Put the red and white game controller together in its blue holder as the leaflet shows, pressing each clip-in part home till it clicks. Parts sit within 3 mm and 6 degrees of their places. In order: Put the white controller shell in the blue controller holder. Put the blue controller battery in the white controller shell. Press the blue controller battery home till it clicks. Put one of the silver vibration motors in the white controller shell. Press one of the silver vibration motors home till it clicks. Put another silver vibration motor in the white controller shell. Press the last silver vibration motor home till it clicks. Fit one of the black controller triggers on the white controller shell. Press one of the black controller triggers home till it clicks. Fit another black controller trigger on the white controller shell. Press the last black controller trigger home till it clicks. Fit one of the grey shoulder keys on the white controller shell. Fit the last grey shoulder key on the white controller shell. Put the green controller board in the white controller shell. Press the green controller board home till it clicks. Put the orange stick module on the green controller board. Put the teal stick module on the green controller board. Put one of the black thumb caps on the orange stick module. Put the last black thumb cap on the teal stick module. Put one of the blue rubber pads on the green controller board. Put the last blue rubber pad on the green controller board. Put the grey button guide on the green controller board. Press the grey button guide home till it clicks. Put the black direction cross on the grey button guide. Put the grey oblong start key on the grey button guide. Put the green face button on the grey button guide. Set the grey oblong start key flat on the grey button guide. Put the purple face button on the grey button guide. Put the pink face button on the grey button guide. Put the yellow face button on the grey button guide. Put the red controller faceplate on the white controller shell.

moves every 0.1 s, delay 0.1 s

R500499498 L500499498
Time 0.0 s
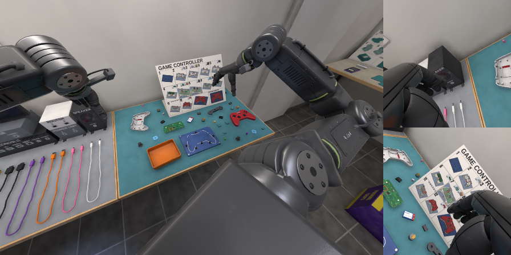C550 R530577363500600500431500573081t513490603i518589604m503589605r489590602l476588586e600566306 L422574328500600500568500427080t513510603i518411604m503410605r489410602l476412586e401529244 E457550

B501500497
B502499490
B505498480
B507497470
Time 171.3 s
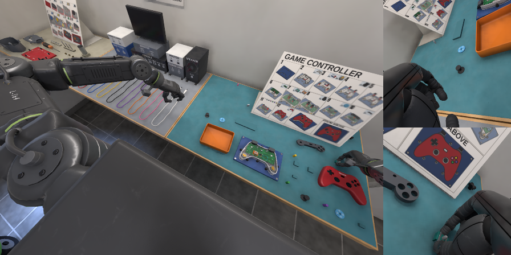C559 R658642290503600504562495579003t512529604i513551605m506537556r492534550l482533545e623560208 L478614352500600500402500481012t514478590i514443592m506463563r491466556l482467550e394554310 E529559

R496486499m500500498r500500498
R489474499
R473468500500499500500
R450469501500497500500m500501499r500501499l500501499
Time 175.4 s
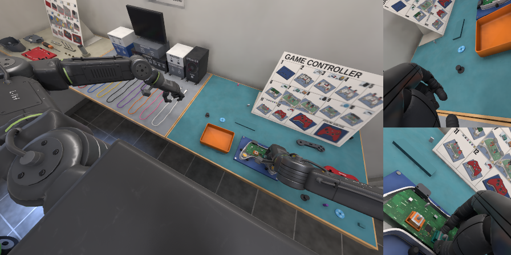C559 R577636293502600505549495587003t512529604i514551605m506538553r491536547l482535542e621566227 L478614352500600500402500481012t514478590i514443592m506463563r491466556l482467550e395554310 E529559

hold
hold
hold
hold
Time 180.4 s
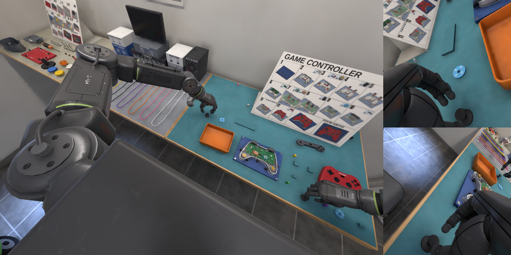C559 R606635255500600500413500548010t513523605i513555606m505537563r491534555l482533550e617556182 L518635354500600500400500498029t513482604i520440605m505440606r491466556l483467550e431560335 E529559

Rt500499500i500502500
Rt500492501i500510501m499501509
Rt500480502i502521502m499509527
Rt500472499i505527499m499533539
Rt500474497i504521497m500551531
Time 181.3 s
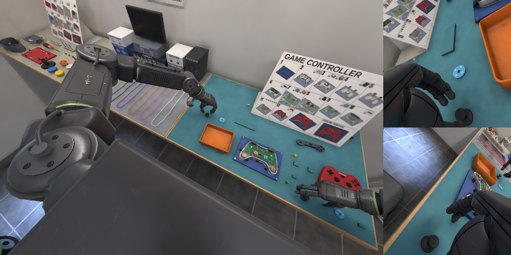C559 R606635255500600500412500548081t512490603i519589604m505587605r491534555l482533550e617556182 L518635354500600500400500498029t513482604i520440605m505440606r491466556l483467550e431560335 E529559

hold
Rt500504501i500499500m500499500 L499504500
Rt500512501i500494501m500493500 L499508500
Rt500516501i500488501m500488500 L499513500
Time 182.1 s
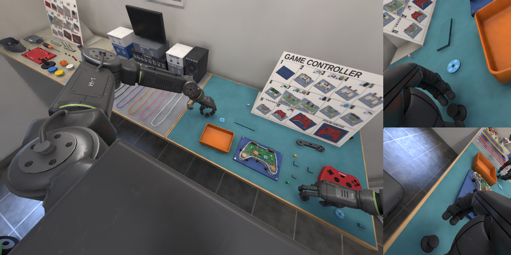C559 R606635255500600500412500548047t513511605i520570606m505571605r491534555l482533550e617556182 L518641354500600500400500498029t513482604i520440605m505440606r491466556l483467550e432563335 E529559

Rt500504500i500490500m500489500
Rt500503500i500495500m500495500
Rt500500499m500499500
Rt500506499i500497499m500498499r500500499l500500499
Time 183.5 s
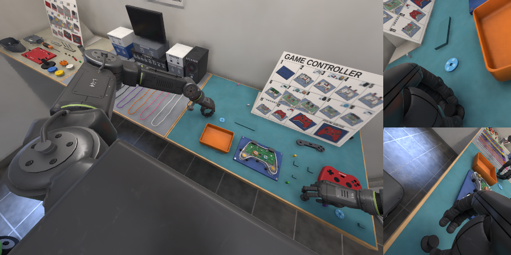C559 R606635255500600500412500548029t512519604i520561605m505560605r492534556l482533550e617556182 L518641354500600500400500498010t512474604i520451606m505452605r491466556l483467550e432564335 E529559

Lt500499500i500504500m500501500
Lt501494499i499502499m500502499r500500499l500500499
Lt501492497i499502498r500500497l500500498
L499500500t501490497i499504498m500504498
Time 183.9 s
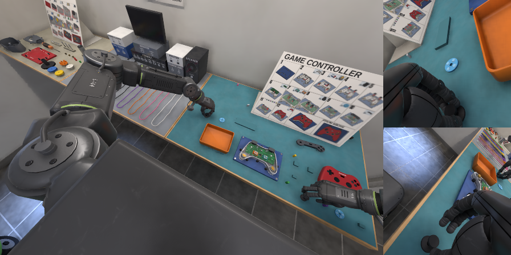C559 R606635255500600500413500548029t512519604i520561605m505560605r492534556l482533550e617556182 L518641354500600500400500498008t512474605i520453606m505454605r491466555l482467549e432563335 E529559

Lt501492498l500500498
Li499506499r500500498l500500498
L499501499
hold
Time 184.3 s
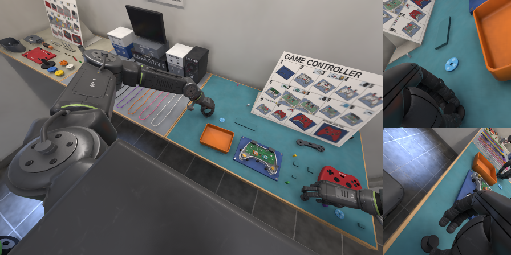C559 R606635255500600500412500548029t512519604i520561605m505560605r492534556l482533550e617556182 L518642354500600500400500498006t513472604i521454606m506454605r492466552l482467547e432564335 E529559

Lr500499498l500499499
hold
hold
L499497499
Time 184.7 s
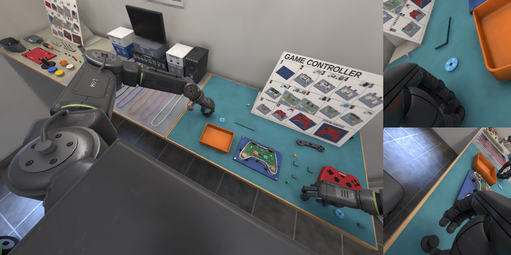C559 R606635255500600500413500548029t512519604i520561605m505560605r492534556l482533550e617556182 L518642354500600500400500498006t513473604i520454606m506455605r492465550l482466546e432564335 E529559

L499492499
L501481497e498488501
L506470492e500483502
L518466478e507479504
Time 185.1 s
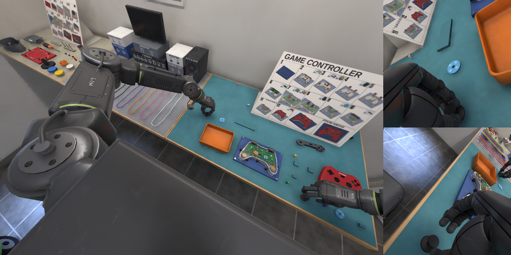C559 R606635255500600500413500548029t512519604i520561605m505560605r492534556l482533550e617556182 L519637353500600500400500498006t512473604i521454606m506455605r492465550l482466546e432561335 E529559

L531468463
L544476449
L551485440500500499500m499502500r500499499l500499499
L555491436
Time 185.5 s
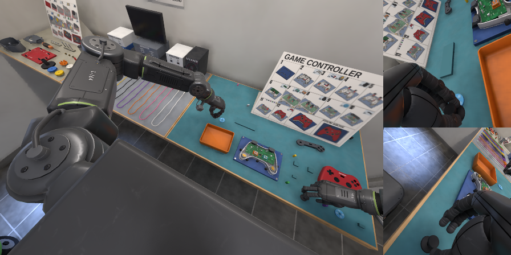C559 R606635255500600500412500548029t512519604i520561605m505560605r492534556l482533550e618556182 L532629339500600500400500498006t512473604i521454606m505455605r492465550l482466545e440556337 E529559

L556494434501500498500
L556495434e560514501
L555495435e562515497
L552496438500500498500e561514493
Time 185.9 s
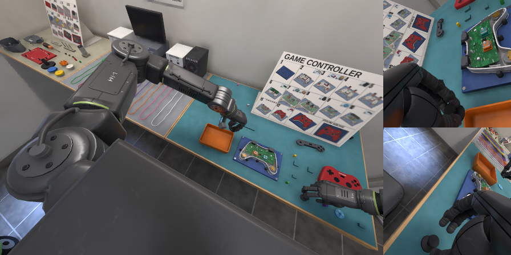C559 R606635255500600500413500548029t512519604i520561605m505560605r492534556l482533550e617556182 L550627318500600501400500498005t512473604i521454606m505455606r492465549l482465545e459560338 E529559

L547497444
L538501453
L529505463
L519508476
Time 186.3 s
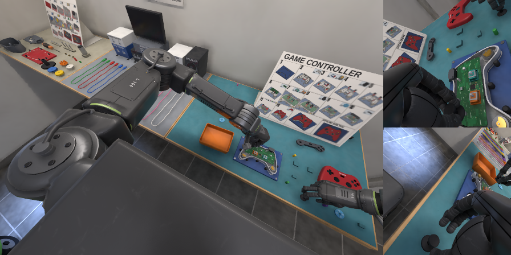C559 R606635256500600500413500548029t512519604i520561605m505560605r492534556l482533550e617556183 L564627302501600501400501498005t512473604i521454606m505455606r492464549l482465545e475565335 E529559

L510509487
L503507494
Li498506498
L499501499
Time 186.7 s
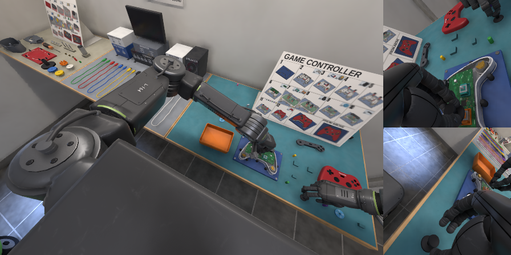C559 R606635256500600500412500548029t512519604i520561605m505560605r492534556l482533550e617556182 L567630298502600501400502498005t512473604i520454606m505455606r492465549l482465545e479567333 E529559

hold
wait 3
L498499501
hold
hold
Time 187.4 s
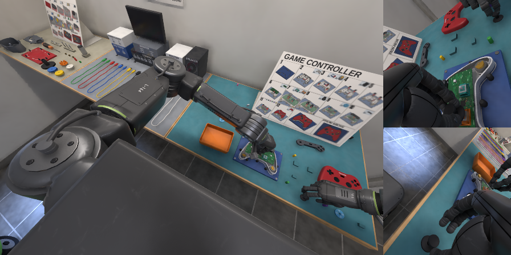C559 R606635256500600500412500548029t512519604i520561605m505560605r492534556l482533550e617556183 L567630299502600501400502498006t512473604i520454606m505455606r492464549l482465545e479568333 E529559

hold
hold
L498502499
L499503499
L499504499
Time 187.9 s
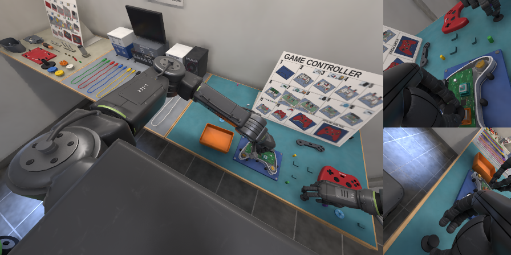C559 R606635256500600500413500548029t512519604i520561605m505560605r492534556l482533550e617556182 L567630298502600501400502498006t512473604i520454606m505455606r492465549l482465545e479568333 E529559

L500503500
L500503500
hold
L499502500
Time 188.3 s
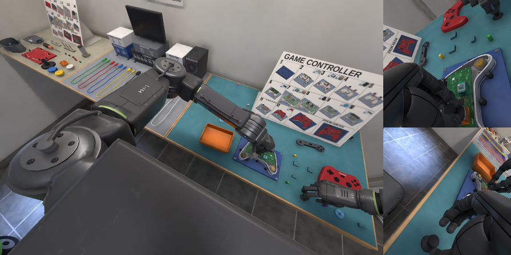C559 R606635256500600500413500548029t512519604i520561605m505560605r492534556l482533550e617556182 L568631299502600501400502498006t512473604i520454606m505455606r492465549l482465545e479569333 E529559

L498502500
L498503500
L498505500
L498507500
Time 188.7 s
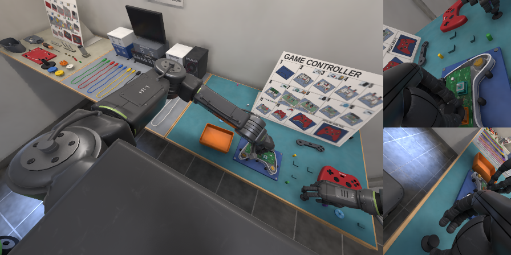C559 R606635256500600500413500548029t512519604i520561605m505560605r492534556l482533550e617556183 L568633299502600501400502498006t513472604i520454606m505455606r492464549l482465545e479569333 E529559

L498506500
hold
L498499500
hold
hold
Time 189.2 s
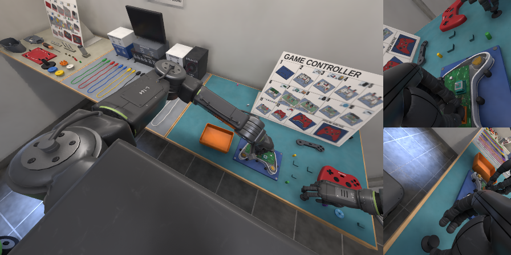C559 R606635256500600500412500548029t512519604i520561605m505560605r492534556l482533550e617556183 L568633299502600501400502498006t513472604i520453606m505455605r492465549l482465545e479570333 E529559

hold
hold
hold
R498503500 Lt500496499i499504498m500501499
R498508500 L498499500t500499500i500501500m500501500
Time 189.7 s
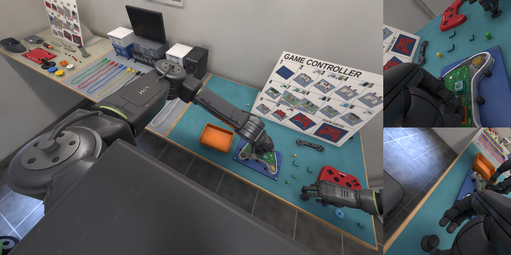C559 R606635256500600500413500548029t512519604i520561605m505560605r492534556l482533550e617556183 L568633299502600501400502498006t513472604i520453606m505455606r492464549l482465545e479570333 E529559

R498513500 Lt500501500i500499500m500499500
R498516500 L498498500t500502500i500499500m500498500
R498514500 L498495500t500502500i499498500m500498500
R498510500 L499490500t500502500i499497500m500497500
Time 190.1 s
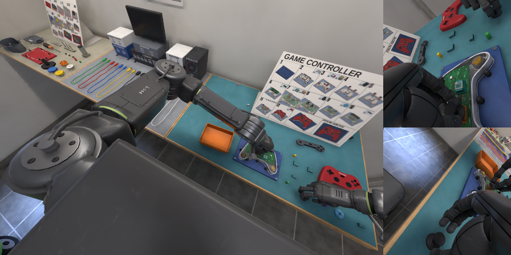C559 R606640256500600500412500548029t512519604i520561605m505560605r492534556l482533550e618557185 L567633299502600501400502498010t512475605i520451607m505453606r492464549l482465545e479570333 E529559

R499505499 L498479500t500506500i500490500m500491500r500500501l500500501
R499502499 L494467502t500508500i500488498m500488499r500502503l500500502
L482458508500499500500t500506500i500492498l501501504
L468454517t500501500i500498499m500496500r500501503l501502503
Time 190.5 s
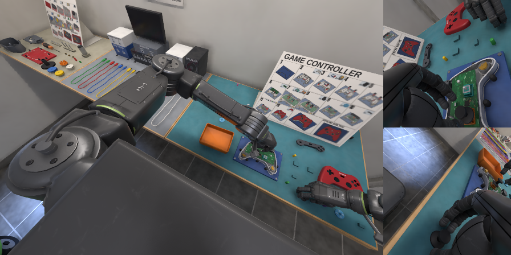C559 R606642256500600500412500548029t512519604i520561605m505560605r492534556l482533550e618557186 L566624300502600501400502498028t512482605i520440605m505441605r492466552l482466547e476564334 E529559

L449463529500497500500t500498500i500502500e445471515
L435475537500497500500m500502500r500500502l500500501e429476512
L425487542499496501500r500500502l500500501e417482506
Re500500500 L421493544499496501500l500500501e411486497
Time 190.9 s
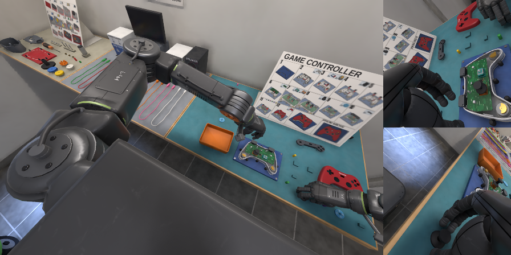C559 R606642256500600500412500548029t512519604i520561605m505560605r492534556l482533550e618557186 L548614310502600502400502494026t512480605i520442605m505442605r492466554l482467549e455556339 E529559

L420496545499495501500e409488489
L419497545499495502500
L419497545500495502500
L419497546500496501500
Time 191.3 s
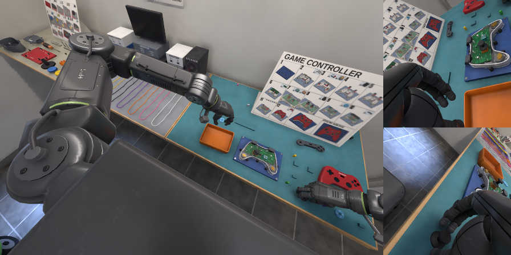C559 R606642255500600500413500548029t512519604i520561605m505560605r492534556l482533550e619557186 L522613326501600501401502489025t512480605i520442605m505442605r492466555l482467550e425553333 E529559

L419497545499496501500
L420497545499496501500
L425498543499496501500
L431499539500496501500
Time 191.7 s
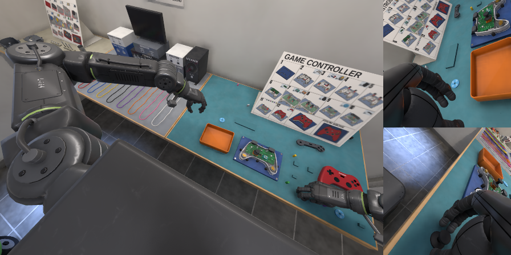C559 R606642256500600500413500548029t512519604i520561605m505560605r492534556l482533550e619557186 L496612340501600500401501484025t512480605i520442605m505442605r492466555l482467550e403553319 E529559

L441502533500496501500
L452504527
L466507518500498501500
L479508511
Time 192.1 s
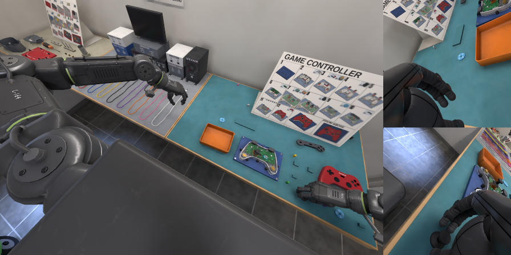C559 R606642256500600500413500548029t512519604i520561605m505560605r492534556l482533550e619557186 L480613350501600500402501481025t512480605i520442605m505442605r492466555l482467550e394554310 E529559

L489506505
hold
hold
L499500500
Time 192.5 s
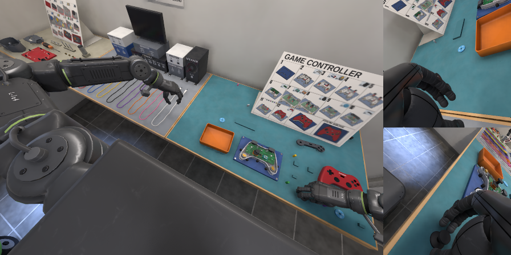C559 R606642256500600500413500548029t512519604i520561605m505560605r492534556l482533550e619557186 L477615352500600500402500480025t512480605i520442605m505442605r492466555l482467550e393554309 E529559

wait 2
Rt500504500i500495500m500496500
hold
Ri500495500m500495500
R499500499t500503500i500495500m500495500
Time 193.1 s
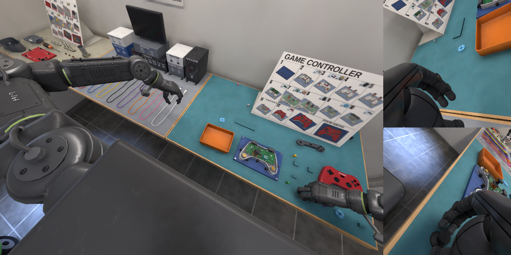C559 R606642256500600500413500548021t513522604i520556605m505556605r492534556l482533550e619557186 L477615352500600500402500480025t512480605i520442605m505442605r492466555l482467550e394554309 E529559

Ri500495500m500496500
Rt500503500i500495500m500495500
Rt500503500i500495500m500495500
Rt500503500i500495500m500495500
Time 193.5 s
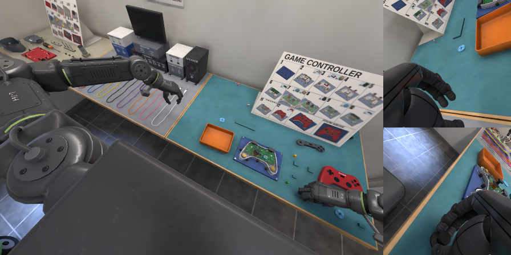C559 R606642256500600500413500548013t513525604i520550605m505550605r492534556l482533550e619557186 L477615352500600500402500480025t512480605i520442605m505442605r492466555l482467550e394554309 E529559

Rt500503500i500495500m500499500
Rt500499500i500494500m500501500
Rt500501500i500496500m500498499
Rt500506499i499498499m500496499r500500499l500500499
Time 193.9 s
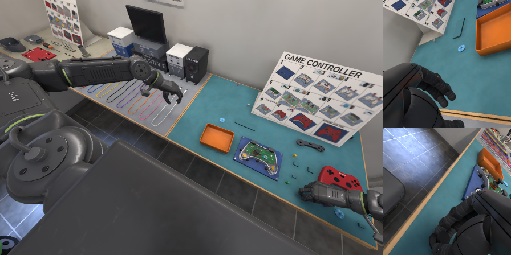C559 R606642256500600500413500548011t512524605i521545606m505550605r492534556l482533550e619557186 L477615352500600500402500480025t512480605i520442605m505442605r492466555l482467550e394554309 E529559

R500501499t501507499i499500499r500500497l500500498
Rt501506499
Rl501500498
Rr500500498l501500498
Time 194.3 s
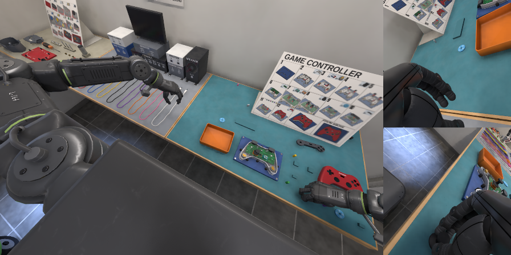C559 R606642256500600500412500548010t513525605i520546605m505549606r492534553l482533548e619557186 L477615352500600500402500480025t512480605i520442605m505442605r492466555l482467550e394554309 E529559

Ri500498499
Rt501506498m500496498r500500498l500500498
Ri499498499r500501498
Rl500501499
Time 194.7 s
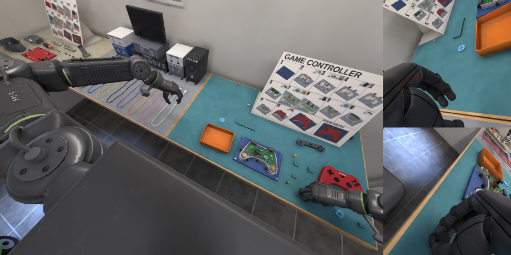C559 R606642256500600500413500548009t513526604i520546605m506549606r492534551l482533546e619557186 L477615352500600500402500480025t512480605i520442605m505442605r492466555l482467550e394554309 E529559

Ri499497499l500501499
hold
hold
R499497499
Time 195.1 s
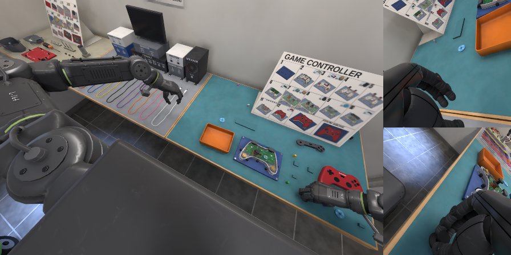C559 R606642256500600500413500548009t513526604i520546605m506549606r492535550l482534545e619557186 L477615352500600500402500480025t512480605i520442605m505442605r492466555l482467550e394554309 E529559

R499492500
R498481501500501500500
R496471505500502500500
R487463515500506500500
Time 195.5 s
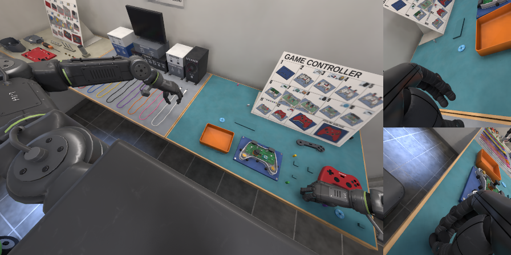C559 R605635257500600500413500550007t513527604i520546605m505547604r492535550l482534545e618556184 L477615352500600500402500480025t512480605i520442605m505442605r492466555l482467550e393554309 E529559

R477461528501511500500
R467467541501517500500t500503500m500499500
R460476550501520500500
R456484556502522500500
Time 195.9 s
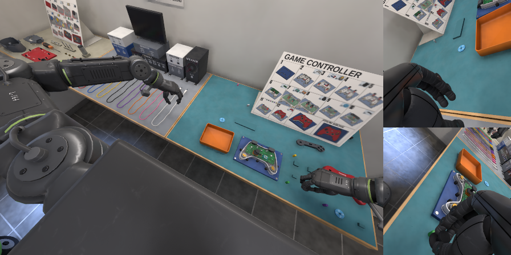C559 R595626270501600500424501565007t513527604i520546605m506546605r492535550l482534545e619555187 L477615352500600500402500480025t512480605i520442605m505442605r492466555l482467550e394554309 E529559

R454490557503523500500t501504499
R456495553503521501500t501506499i499495499m500498500
R460500547503519501500e507497555
R467507538503515501500m500498499e504499548
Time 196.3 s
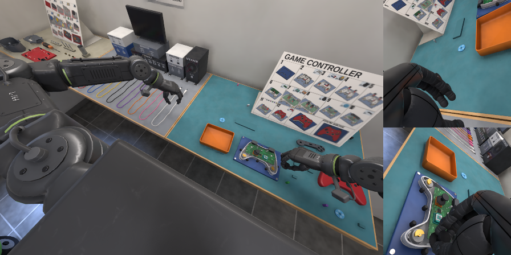C559 R583624286501600501439500580006t513527604i520546606m506546605r492535550l482534545e623554203 L477615352500600500402500480025t512480605i520442605m505442605r492466555l482467550e394554309 E529559

R475513529503511501500
R484516517502507501500
R492514508
R497510502
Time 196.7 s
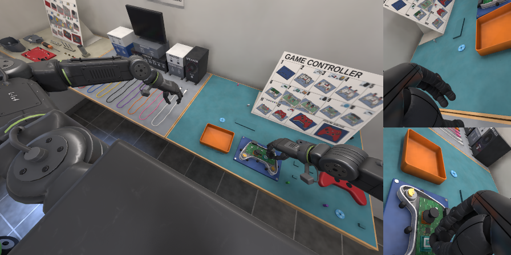C559 R577628293501600502448498585006t513527605i520546606m506546605r492535550l482534545e623555213 L477615352500600500402500480025t512480605i520442605m505442605r492466555l482467550e394554309 E529559

Rt501504499i499496498m499500500
hold
hold
Rl500500501
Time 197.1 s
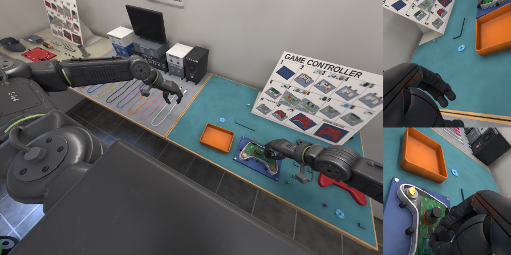C559 R577630294501600503448498585007t513527604i520547606m505546605r492535550l482534546e623556214 L477614352500600500402500480025t512480605i520442605m505442605r492466555l482467550e394554309 E529559

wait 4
R501500498
hold
hold
R500499499
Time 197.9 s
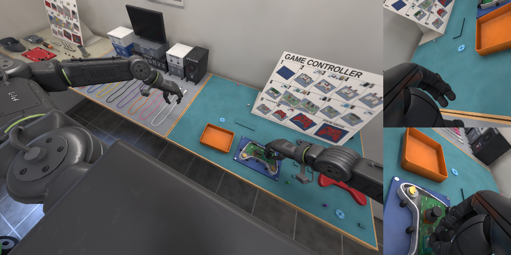C559 R577630293501600503448498585007t513527604i520547606m505546605r492535550l482534546e623556214 L477614352500600500402500480025t512480605i520442605m505442605r492466555l482467550e394554309 E529559

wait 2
R499501499
R499503499
R499504499
hold
